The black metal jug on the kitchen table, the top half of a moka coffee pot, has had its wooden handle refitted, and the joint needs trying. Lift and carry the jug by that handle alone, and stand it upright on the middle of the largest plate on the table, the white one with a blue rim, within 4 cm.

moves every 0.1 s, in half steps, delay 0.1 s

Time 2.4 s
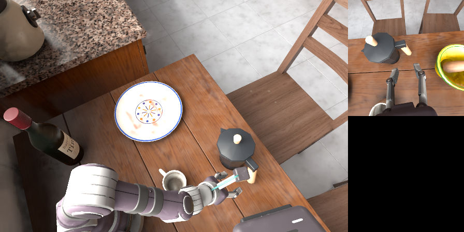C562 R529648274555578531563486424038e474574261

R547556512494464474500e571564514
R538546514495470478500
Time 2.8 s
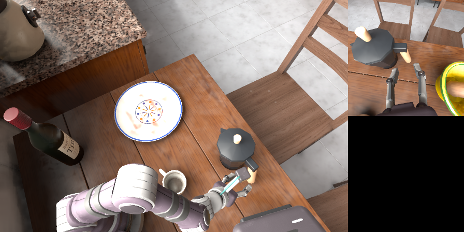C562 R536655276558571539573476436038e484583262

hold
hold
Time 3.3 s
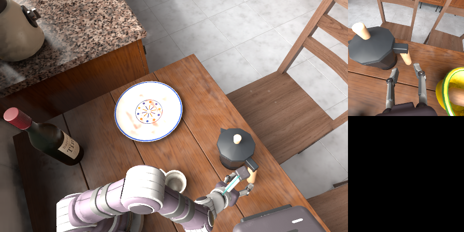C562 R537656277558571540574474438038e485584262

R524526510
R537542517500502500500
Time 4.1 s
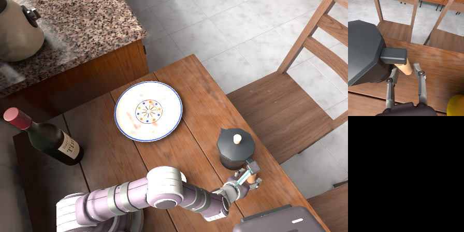C562 R547668283558571540574474438038e492597265

hold
hold
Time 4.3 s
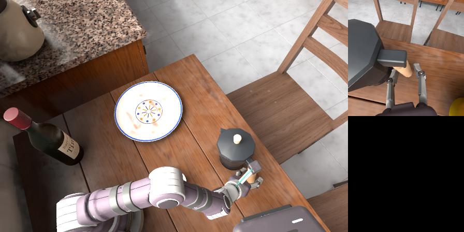C562 R548669283559571540574474438038e492598265

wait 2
R500500500500500500462
hold
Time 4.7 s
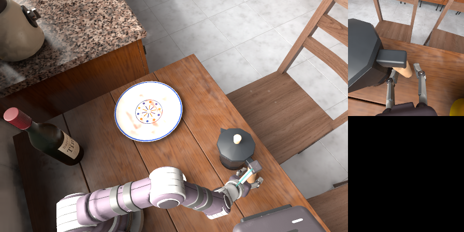C562 R548669283559571540574474437038e492598265

hold
hold
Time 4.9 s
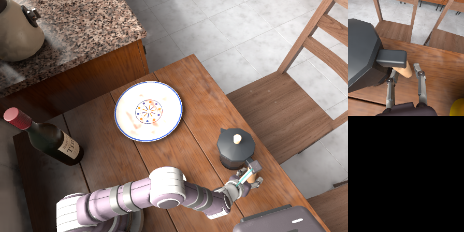C562 R548669283559571540574474437031e492598265

hold
hold
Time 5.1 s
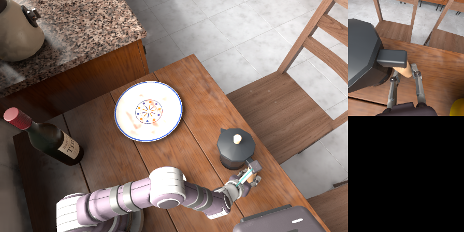C562 R548669283559571540574474437024e492598265

hold
hold
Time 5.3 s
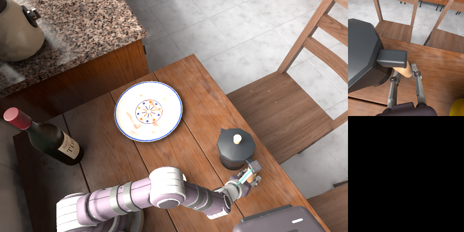C562 R548669283559571540574474437024e492598265

R500494500
R500486502
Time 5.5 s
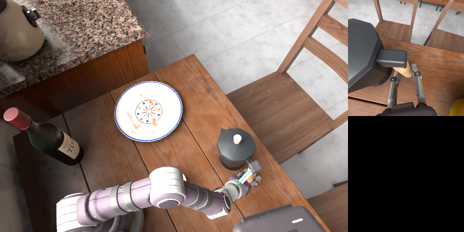C562 R548669283559571540574474437024e492598265

R493470504
R484454513
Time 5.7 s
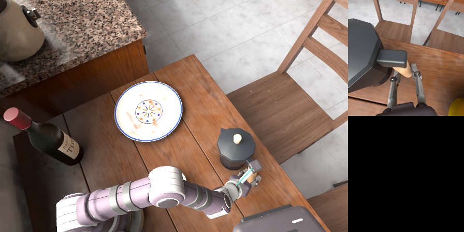C562 R547667283559571539574474438024e492597266

R468442523502498500500
R447434538
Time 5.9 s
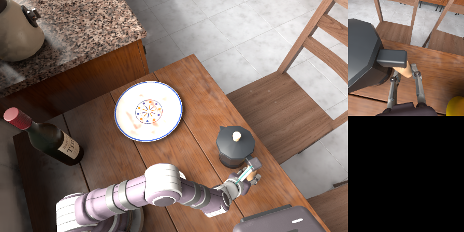C562 R546663284559571540574474438024e489593266

R425436553502496500500
R405444567
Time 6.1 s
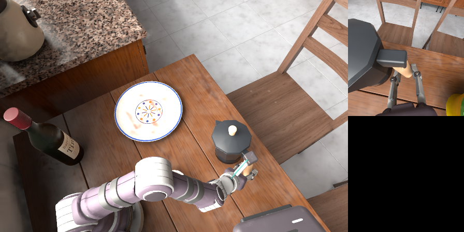C562 R541658288559570540574474438024e485587268

R390456578501496502500
R383468582501496502500
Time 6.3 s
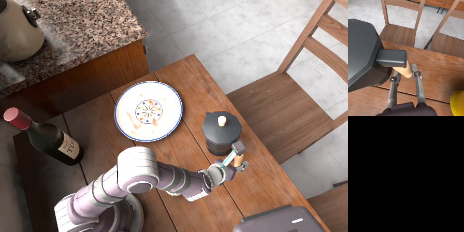C562 R532654294558570540574474439024e479581271

R378476585501494502500
R376484584
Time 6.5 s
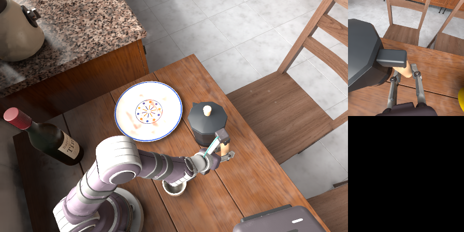C562 R523652300557571541575474439024e473577273

R375490586500494500500
R375496586500494500500
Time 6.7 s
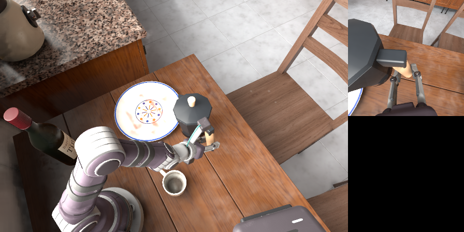C562 R513651307557571542576474440024e467575276

R377500587502494500500
R377506587502494500500
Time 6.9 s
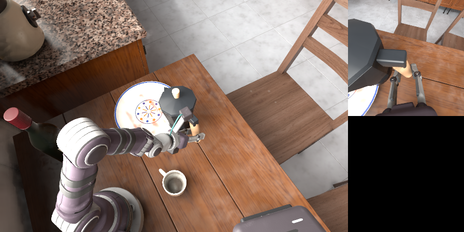C562 R503651314556571542577474442024e462575279

R381514582502494500500
R388524577
